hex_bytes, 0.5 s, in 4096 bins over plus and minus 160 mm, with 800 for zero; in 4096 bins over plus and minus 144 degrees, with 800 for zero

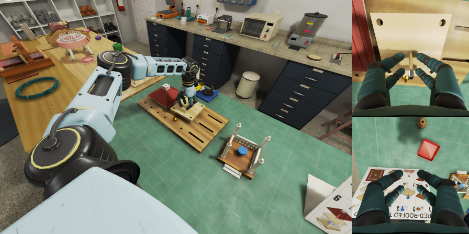R 491 270 -94, 0 100 0, -83 0 55, 26, tips 19 -22 131, 19 21 131, -19 22 131, -19 -21 131. L 56 503 548, 0 100 0, 79 0 -61, 22, tips 18 20 131, 19 -19 131, -19 -19 131, -19 19 131. Base. Camera 590, 0 74 67, 100 0 0

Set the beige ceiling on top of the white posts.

800800800800800800C448008008008008008008008008008008008007FB803849800800800DB38007C180080084A7FB80083B8048007B67FF800800800
